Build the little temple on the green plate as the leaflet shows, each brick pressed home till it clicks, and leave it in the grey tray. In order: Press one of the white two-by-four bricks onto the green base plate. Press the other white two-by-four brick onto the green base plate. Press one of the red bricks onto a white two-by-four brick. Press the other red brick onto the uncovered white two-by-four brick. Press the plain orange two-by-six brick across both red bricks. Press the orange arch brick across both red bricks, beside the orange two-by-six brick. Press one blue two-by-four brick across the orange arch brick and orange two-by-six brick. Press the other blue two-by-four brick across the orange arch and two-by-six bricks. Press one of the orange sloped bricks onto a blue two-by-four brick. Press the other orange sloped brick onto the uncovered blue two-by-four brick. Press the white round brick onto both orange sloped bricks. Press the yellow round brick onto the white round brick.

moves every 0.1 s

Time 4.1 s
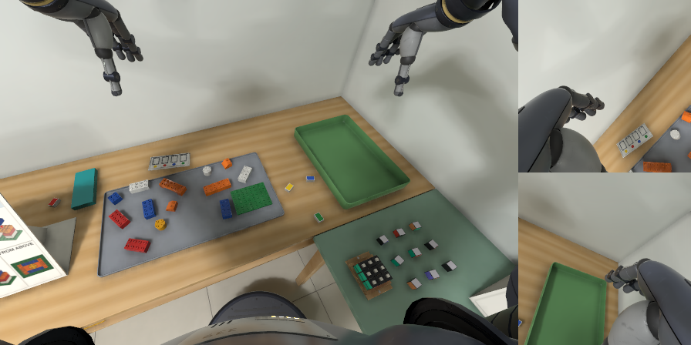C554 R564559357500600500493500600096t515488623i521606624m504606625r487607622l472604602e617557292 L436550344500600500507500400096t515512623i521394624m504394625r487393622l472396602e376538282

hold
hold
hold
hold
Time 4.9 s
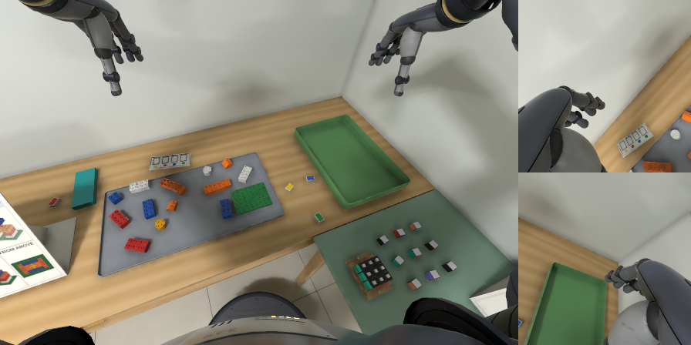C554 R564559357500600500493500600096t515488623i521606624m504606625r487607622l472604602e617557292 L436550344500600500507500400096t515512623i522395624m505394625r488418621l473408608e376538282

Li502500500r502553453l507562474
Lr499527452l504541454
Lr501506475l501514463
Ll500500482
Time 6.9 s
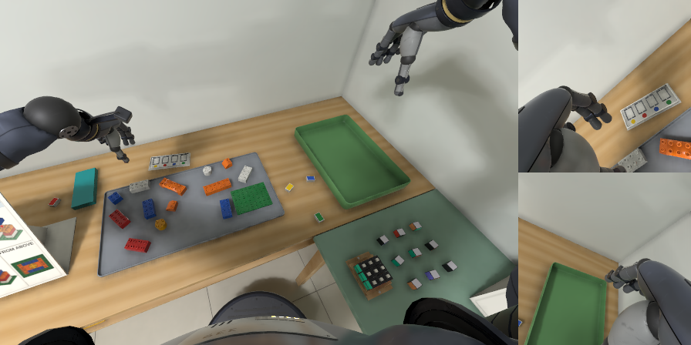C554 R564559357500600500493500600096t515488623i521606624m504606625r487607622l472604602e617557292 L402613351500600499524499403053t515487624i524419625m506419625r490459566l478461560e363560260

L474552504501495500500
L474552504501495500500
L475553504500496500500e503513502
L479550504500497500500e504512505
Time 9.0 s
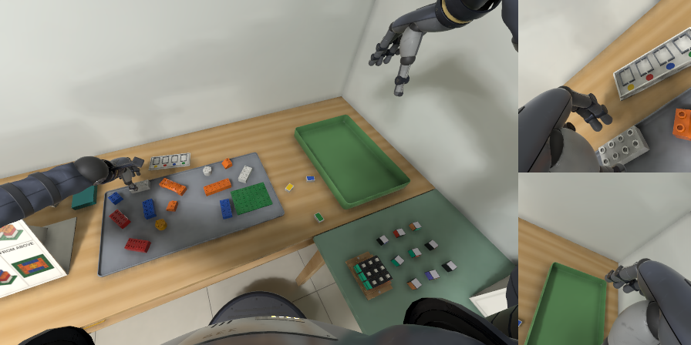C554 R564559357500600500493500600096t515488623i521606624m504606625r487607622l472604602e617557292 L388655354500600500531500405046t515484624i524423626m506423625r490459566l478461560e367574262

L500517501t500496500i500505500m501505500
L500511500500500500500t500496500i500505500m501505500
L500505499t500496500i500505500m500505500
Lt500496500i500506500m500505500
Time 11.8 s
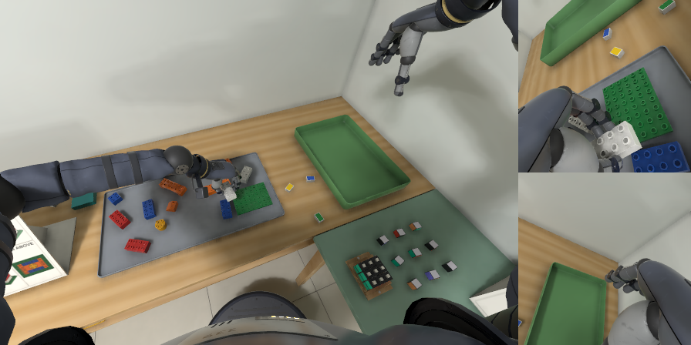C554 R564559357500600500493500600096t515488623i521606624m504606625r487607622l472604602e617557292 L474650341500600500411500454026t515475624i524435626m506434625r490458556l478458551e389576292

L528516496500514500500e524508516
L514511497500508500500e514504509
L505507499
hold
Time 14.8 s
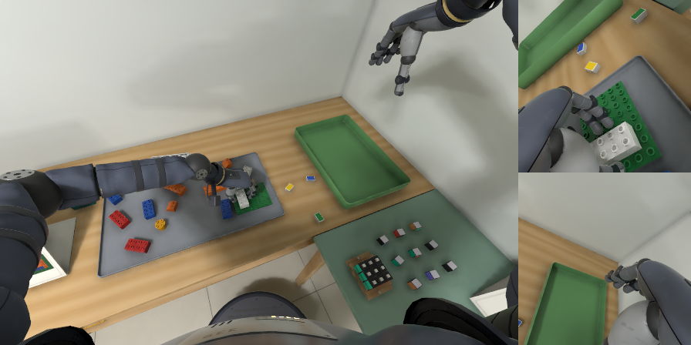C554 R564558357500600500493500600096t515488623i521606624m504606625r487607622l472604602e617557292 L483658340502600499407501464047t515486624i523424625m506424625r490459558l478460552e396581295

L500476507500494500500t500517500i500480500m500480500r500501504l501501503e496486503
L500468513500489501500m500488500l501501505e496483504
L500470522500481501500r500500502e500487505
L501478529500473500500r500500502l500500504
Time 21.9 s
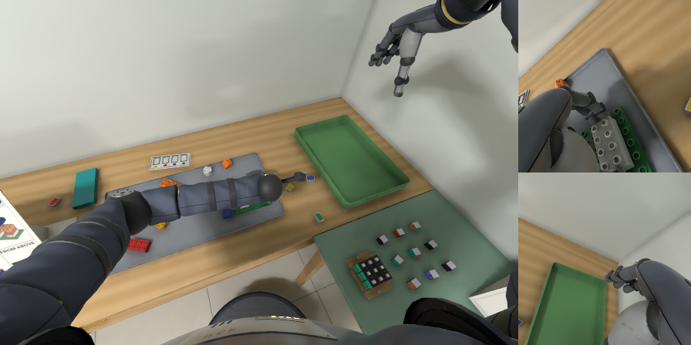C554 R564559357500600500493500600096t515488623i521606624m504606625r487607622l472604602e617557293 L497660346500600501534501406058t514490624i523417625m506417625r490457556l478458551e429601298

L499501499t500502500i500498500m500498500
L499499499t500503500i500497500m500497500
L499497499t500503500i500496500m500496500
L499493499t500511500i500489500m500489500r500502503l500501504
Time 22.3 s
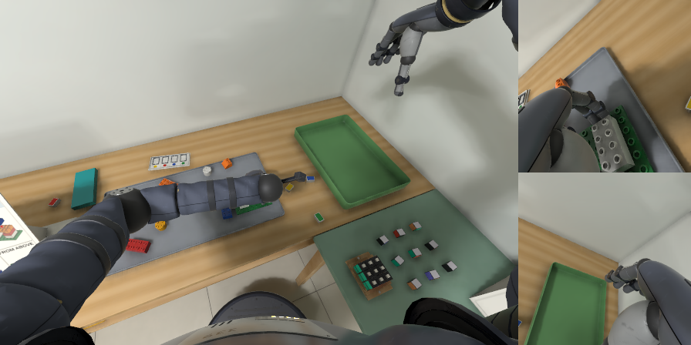C554 R564559357500600500493500600096t515488623i521606624m504606625r487607622l472604602e617557292 L497659345499600500534501406066t514494624i524413625m506413625r490457556l478458551e429600298

L498489499500499500500t501510500r500503504l500501503
L490482496500497500500r500502506l501502505
L480476491500494500500l500500503
L466472483500489500500l500500503
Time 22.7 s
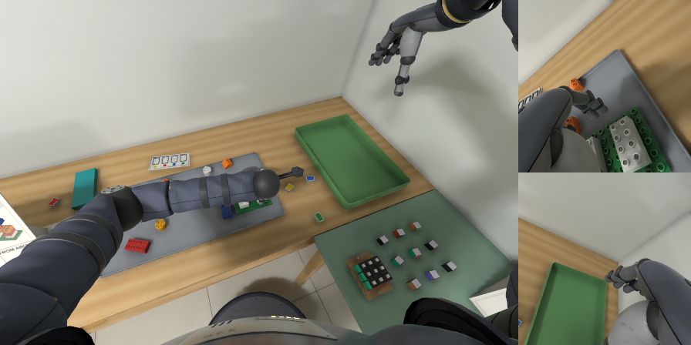C554 R564559357500600500493500600096t515488623i521606624m504606625r487607622l472604602e617557292 L493652343499600501538501408085t515503624i524404625m506403625r490460562l478460556e424598298

L454471477500484500500r500500502e466495493
L446474473499482500500r500500502l501500502e461495489
L443478472499481500500r500500502e460497483
L441487472499480500500r500500502e459495481
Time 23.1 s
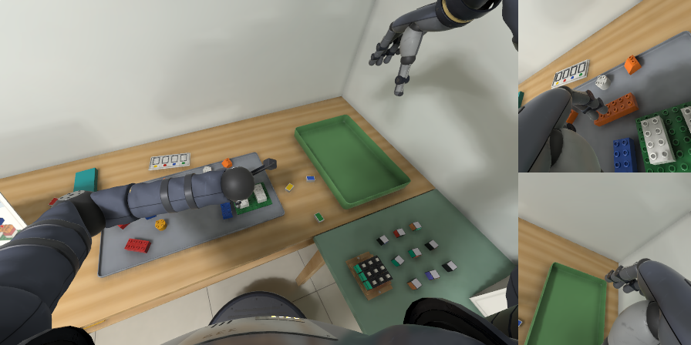C554 R564559357500600500493500600096t515488623i521606624m504606625r487607622l472604602e617557292 L471640332500600501561500420085t515504624i524403625m506403625r490460565l478460558e408597293

L441495472499480500500l500501501e456480486
L441499471499480501500e455471487
L440501471500479501500e457472481
L441506471500479500500e458475475
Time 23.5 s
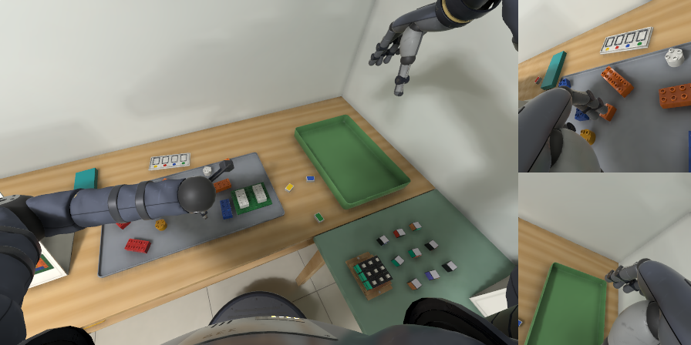C554 R564559357500600500493500600096t515488623i521606624m504606625r487607622l472604602e617557292 L445639320500600501582501442085t515504624i524403625m506403625r490460566l478461559e388587285

L441511471499480500500e460481467
L440516471499480500500l501500500e464487459
L442520472499480500500e468489456
L448520474499482500500e474489460
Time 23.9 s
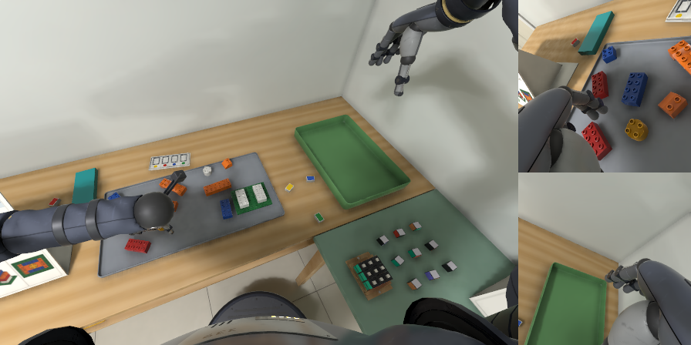C554 R564559357500600500493500600096t515488623i521606624m504606625r487607622l472604602e617557292 L420646307500600500595500469085t515504624i524403625m506403625r490460566l479461559e372580268

L455517478500485500500e480488466
L468512485500490501500
L481507491500494501500
L492503496500497500500
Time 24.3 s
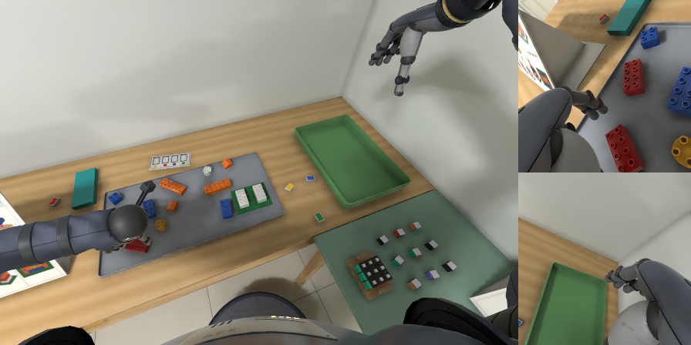C554 R564559357500600500493500600096t515488623i521606624m504606625r487607622l472604602e617557292 L405651300500600500599500485085t515504624i524403625m506403625r490460566l479461559e366576258

L498501499
hold
hold
L501511500t500494500i500506500m500506500
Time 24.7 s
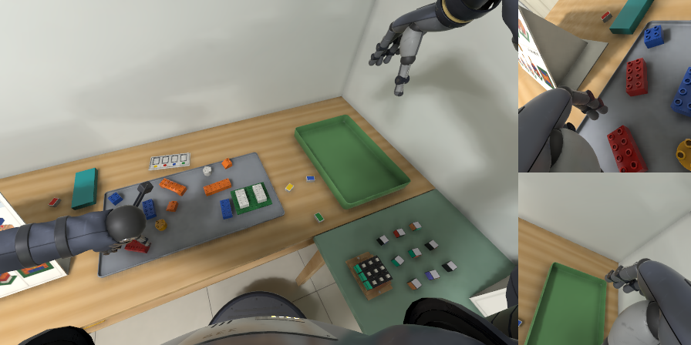C554 R564559357500600500493500600096t515488623i521606624m504606625r487607622l472604602e617557292 L404652300500600500599500486085t515503624i524404625m506403625r490460566l479461559e366576257

L501521499
L501521499t500494500i500506500m500506500
L500516500t500494500i500506500m500505500
L500510500t500494500i500506500m500505500
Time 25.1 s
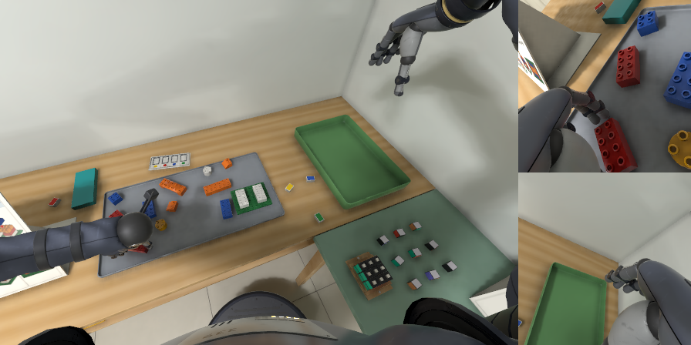C554 R564559357500600500493500600096t515488623i521606624m504606625r487607622l472604602e617557292 L404660300500600500599500486068t515495624i523413625m506412625r490460566l479461559e368580258

L500506499t500494500i500506500m500505500
Lt500495500i500505500m500505500
L500500500500499500500t500499500i500501500m500505500
Lm500500501
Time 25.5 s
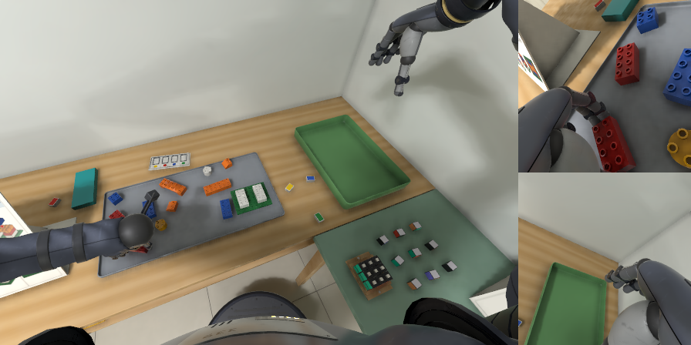C554 R564559357500600500493500600096t515488623i521606624m504606625r487607622l472604602e617557292 L404661300500600500599500487062t515493624i524416625m506416625r490460566l479461559e368580258

Lt500489500i500505500m500503500r500500499l500500499
Lt501478498i499510499m500508498r500500497l500500497
Lt502472496i499514499m500513497
Lr500500497l501500497
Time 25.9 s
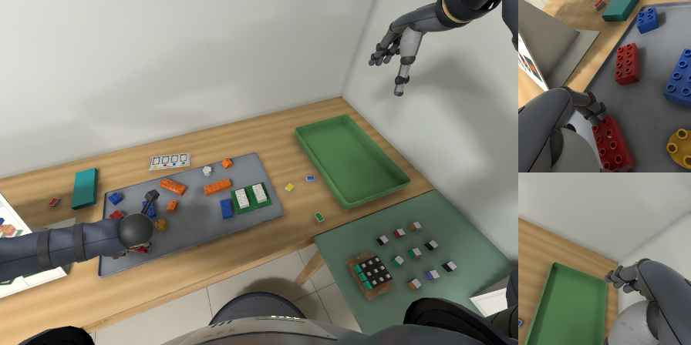C554 R564559357500600500493500600096t515488623i521606624m504606625r487607622l472604602e617557292 L404661300500600500599500487058t515490624i524417625m507416625r490460563l479461557e368580258

Lt502473496i499515499m499514498r500500497
L500496500l501499498
L502491501500501500500r500500497l500499498
L510484505500504500500
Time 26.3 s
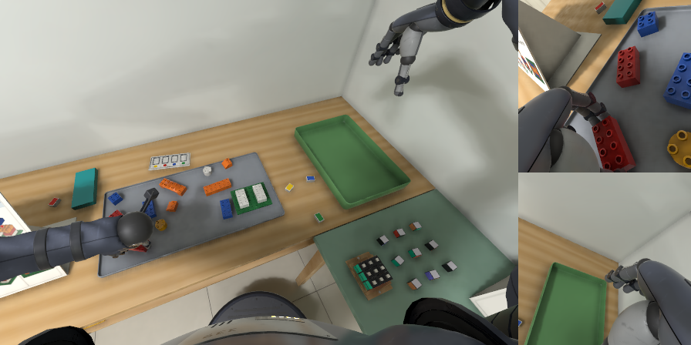C554 R564559357500600500493500600096t515488623i521606624m504606625r487607622l472604602e617557292 L405658300500600500599500486058t515490624i523417625m506417625r490460560l479460554e368580258

L520477510500508500500t502472495m500513497r500499497l500500498
L533473517500513500500e511501524
L544474523499518500500r500499498l500499498e517503534
L551479528499521500500
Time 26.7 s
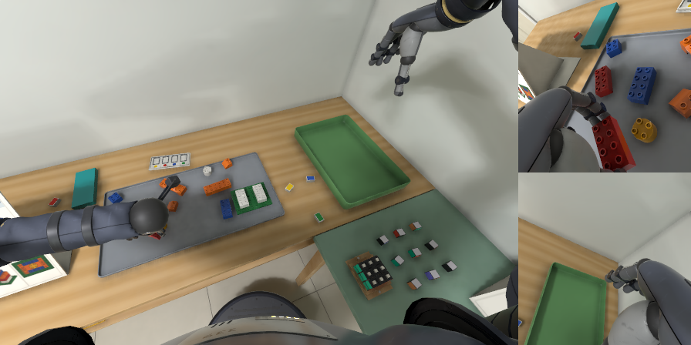C554 R564559357500600500493500600096t515488623i521606624m504606625r487607622l472604602e617557292 L421647308500600499593500464058t515490624i523417625m506417625r490459557l478459552e372580268

L555486529500523500500
L557493529501523500500r500499499l500499499e533509540
L556498529501523500500e535506538
L556501530500523500500e536505534
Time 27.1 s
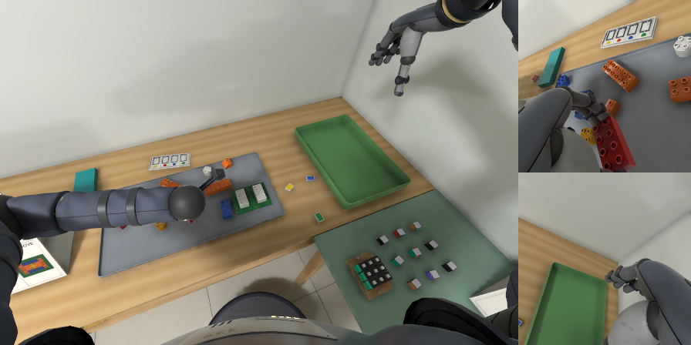C554 R564559357500600500493500600096t515488623i521606624m504606625r487607622l472604602e617557292 L446645322500600500575500434058t515490624i523417625m506417625r490458556l478458551e386584285

L556503529500523500500r499498499e536504530
L556507529500523499500e537502527
L555511529500523499500e536501524
L550513527501521499500e534502519
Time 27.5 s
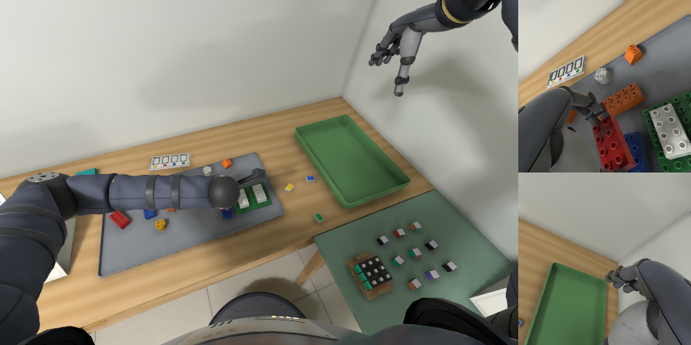C554 R564559357500600500493500600096t515488623i521606624m504606625r487607622l472604602e617557292 L470648334499600499549500413058t515490624i523417625m506417625r490457555l478458550e402585297

L543513522501517499500e529503514
L530509515500512499500
L518506509500508499500
L507503504
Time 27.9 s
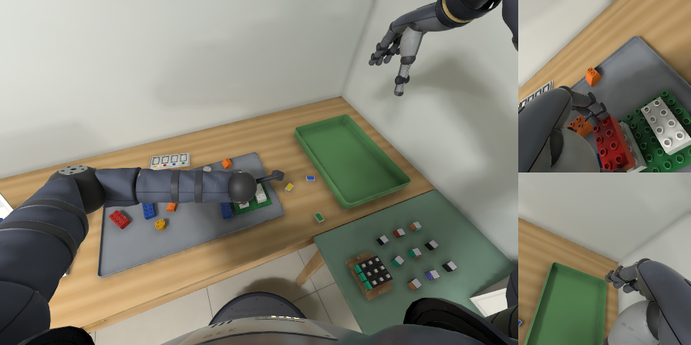C554 R564559357500600500493500600096t515488623i521606624m504606625r487607622l472604602e617557292 L482652340500600499533499406058t515490624i523417625m506417625r490457555l478458550e412586302

L501501501
hold
L500500500501500500500
hold
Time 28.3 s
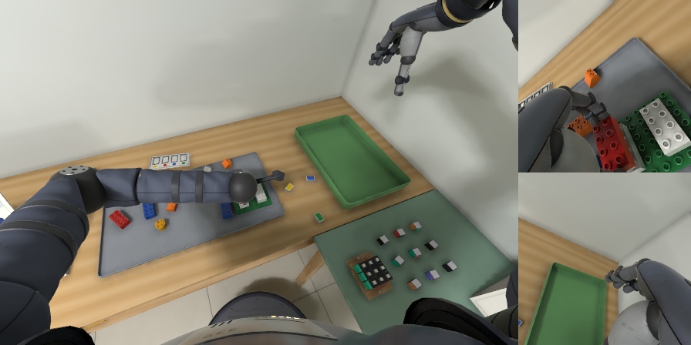C554 R564559357500600500493500600096t515488623i521606624m504606625r487607622l472604602e617557292 L482652341500600500533500406058t515490624i523417625m506417625r490457555l478458550e412586302

hold
L499502499500500499500
L499505498500501498500
L500505499
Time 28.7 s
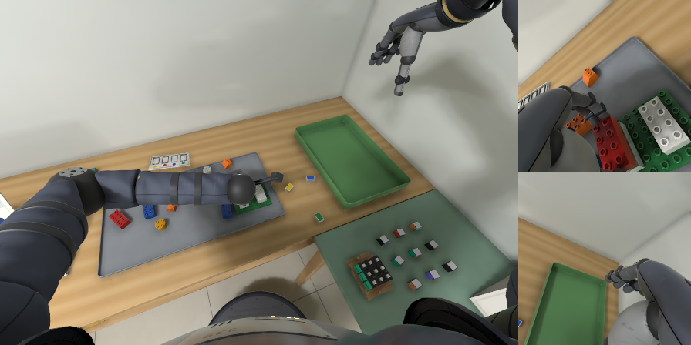C554 R564559357500600500493500600096t515488623i521606624m504606625r487607622l472604602e617557292 L482653340502600500532500405058t515490624i523417625m506417625r490457555l478458550e412587301

L500504500
L500503500
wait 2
L499503500t501470495i499516498m500514497
L499506500t501469494m500515497
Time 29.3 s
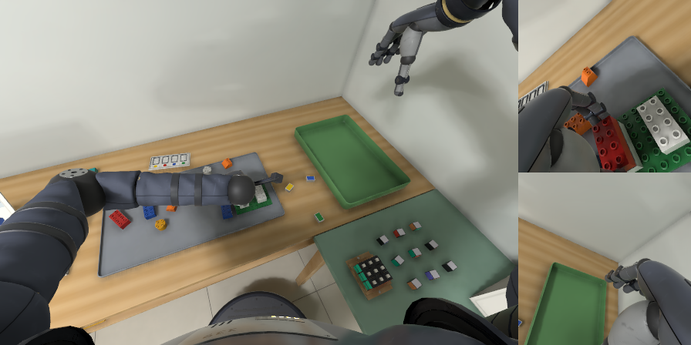C554 R564559357500600500493500600096t515488623i521606624m504606625r487607622l472604602e617557292 L482654340502600501532500405058t515490624i523417625m506417625r490457555l478458550e412587301

L500509499t502468494i499517498
L500513499i499516498
L499516499
L499518499
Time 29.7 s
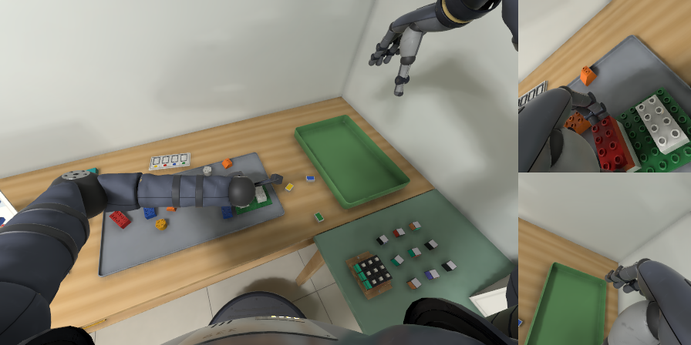C554 R564558357500600500493500600096t515488623i521606624m504606625r487607622l472604602e617557293 L482655341502600502533501406057t515490624i523418625m506418625r490457555l478458550e412589301

L499517499
hold
hold
L499509499t502475496i499512499m500511498
L499506499t500491500i500504500m500504500
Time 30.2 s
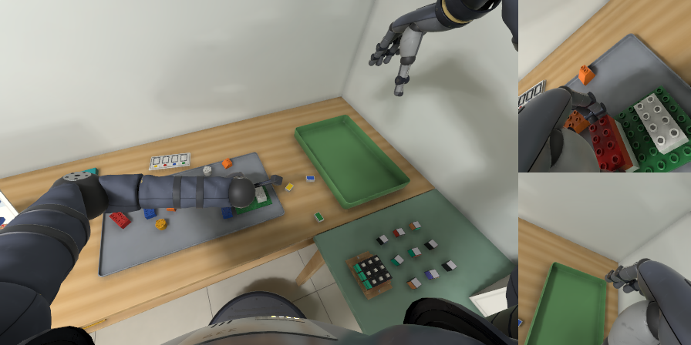C554 R564558357500600500493500600096t515488623i521606624m504606625r487607622l472604602e617557293 L482656341502600501533501405058t515491624i523418625m507418625r490457555l478458550e412589301

L499504499t500501500i500499500m500499500
L499501499t500502500i500498500m500498500
L499499498t500503500i500497500m500497500e500496502
L500497499t500504500i500496500m500496500
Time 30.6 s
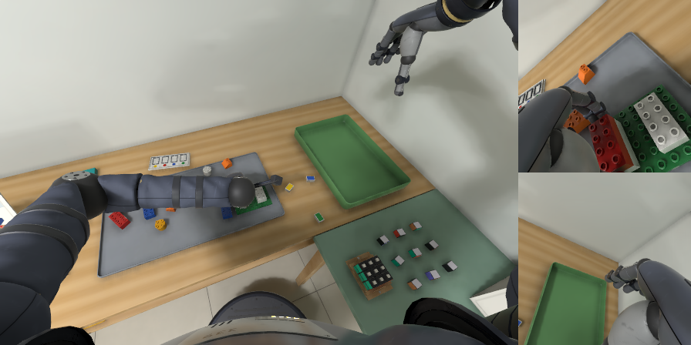C554 R564559357500600500493500600096t515488623i521606624m504606625r487607622l472604602e617557292 L482656340502600500533500405063t515494624i524415625m507415625r490457555l478458550e412588300

L500495500t500510500i500489500m500489500r500502504l500502504
L500493500t500509500i500489500m500489500l500501503
L498489500i500493500r500502507l501502506
L495485499500499500500r500500504l501500503
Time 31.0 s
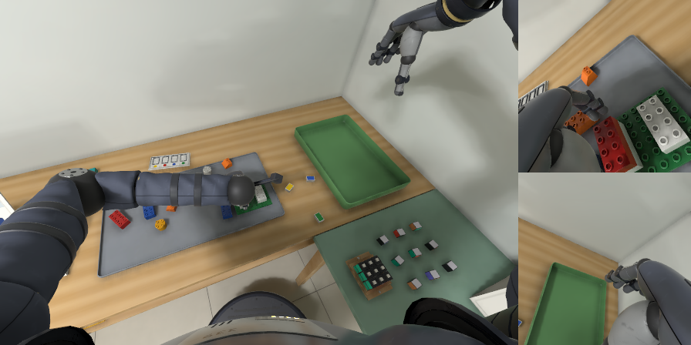C554 R564558357500600500493500600096t515488623i521606624m504606625r487607622l472604602e617557292 L482653340502600500532500405085t515503624i524404625m507404625r490459560l478460555e411587301

L485483497500497500500r500500502l500500503
L473482495500495500500t500499500r500500502l500500502
L458484493500492500500e466487488
L447488490500491500500r500500502e459485481
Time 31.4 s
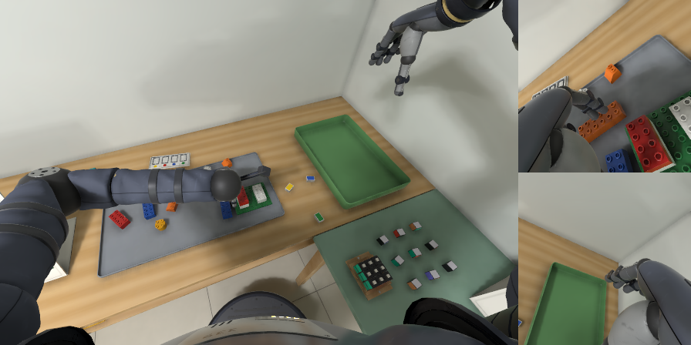C554 R564559357500600500493500600096t515488623i521606624m504606625r487607622l472604602e617557292 L470646338502600501540500408085t515503624i524403625m507403625r490459564l478460558e401583298

L441493489499490501500r500500502l501500501e457487475
L440497489499489501500e457489470
L440500488500489500500r500501501e460488467
L440500488500489500500l500501501
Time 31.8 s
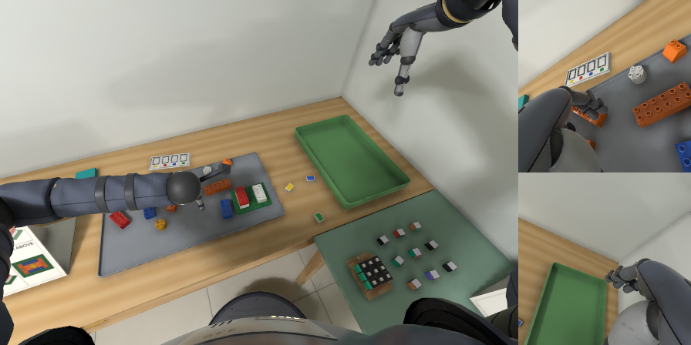C554 R564559357500600500493500600096t515488623i521606624m504606625r487607622l472604602e617557292 L444644333501600501554500416085t515503624i524403625m507403625r490459566l479460559e383577285

L440501489499489501500
L440503489499490501500
L440506489500490500500e473485461
L439507489500489500500e477484462
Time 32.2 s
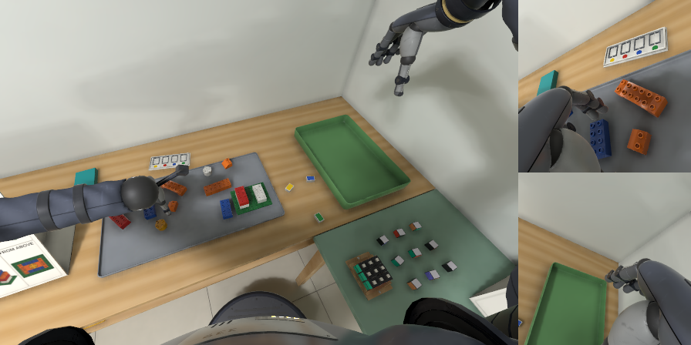C554 R564559357500600500493500600096t515488623i521606624m504606625r487607622l472604602e617557292 L418645328501600500566500425085t515503624i524403625m507403625r490460566l478461560e369571268

L439509489500489501500e482486465
L441511488500489501500e486488468
L446511489500490500500e489489472
L454509491500492500500
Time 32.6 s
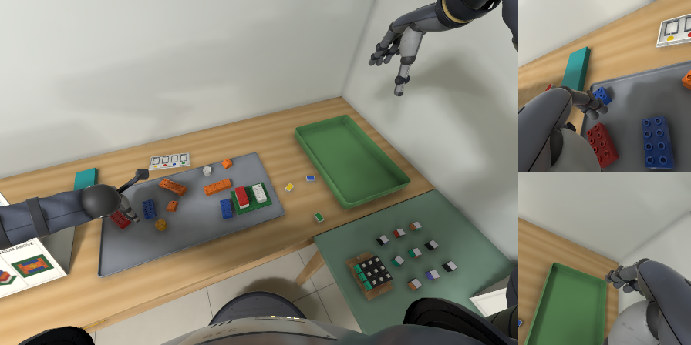C554 R564559357500600500493500600096t515488623i521606624m504606625r487607622l472604602e617557292 L392650323501600500578500437085t515503624i524403625m507403625r490460566l478461560e362565253

L467505495500494501500
L480503497500496501500
L491501499
hold
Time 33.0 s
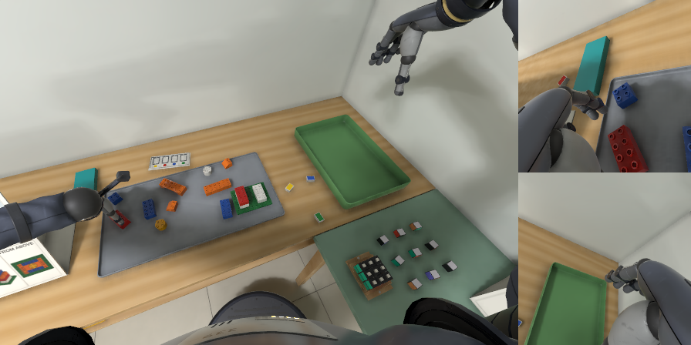C554 R564558357500600500493500600096t515488623i521606624m504606625r487607622l472604602e617557292 L382651321500600500582500442085t515503624i524403625m507403625r490460566l478461560e361564249

L501500500
hold
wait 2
L501511499t500494500i500505500m500506500
L501521499499500500500
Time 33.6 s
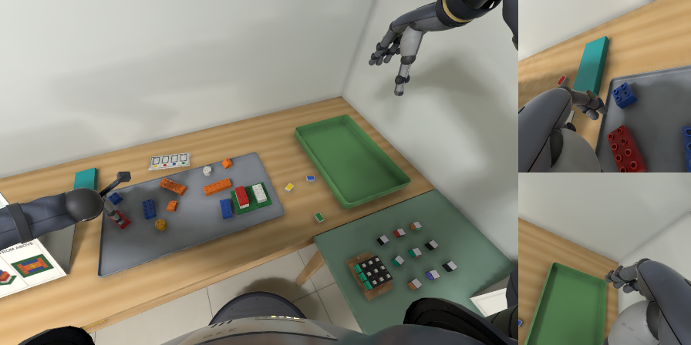C554 R564558357500600500493500600096t515488623i521606624m504606625r487607622l472604602e617557292 L382653321500600500581500442082t515501624i524405625m507405625r490460566l478461560e361565250

L500521499t500494500i500505500m500506500
L500516500t500495500i500505500m500505500
L500510500t500495500i500506500m500505500
L500505500t500495500i500505500m500505500
